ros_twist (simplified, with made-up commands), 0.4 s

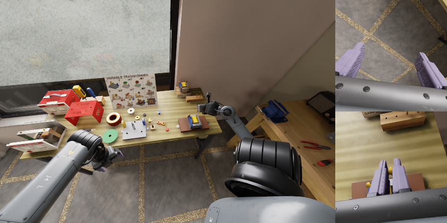R 288 -669 1014, 45 -54 -71, -76 -64 0, 12. L 533 -39 1030, 0 -1 -100, -33 -94 1, 94. Base. Head -58 52. Camera 200 -64 1671, 33 -52 -79, -85 -53 0

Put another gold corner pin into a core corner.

right_twist: {linear: {x: -0.013, y: 0.022, z: -0.030}, angular: {x: 0.00, y: 0.00, z: 0.00}}
right_gripper: {position: 0.000}
left_twist: {linear: {x: 0.000, y: 0.000, z: 0.000}, angular: {x: 0.00, y: 0.00, z: 0.00}}
left_gripper: {position: 0.094}
cmd_vel: {linear: {x: 0.000, y: 0.000}, angular: {z: 0.000}}
head: {pan: 0.00, tilt: 0.00}
